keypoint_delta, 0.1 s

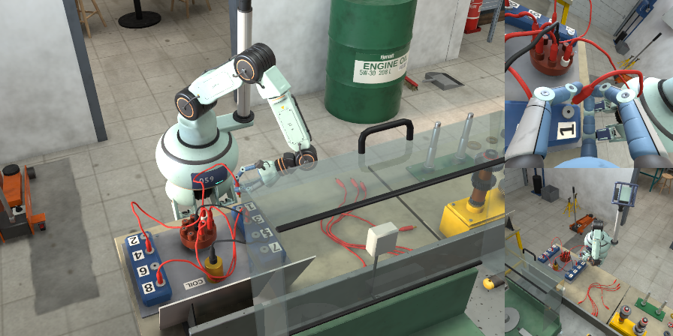R -80 1111 1370, -91 41 -5, -5 0 100, 10, tips 0 -19 146, 8 5 144, -8 5 143. Base. Camera 1280, -2 60 80, 100 3 0

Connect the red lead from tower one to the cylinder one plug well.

R501540498489471496489471505t500530480i488478486m505483493
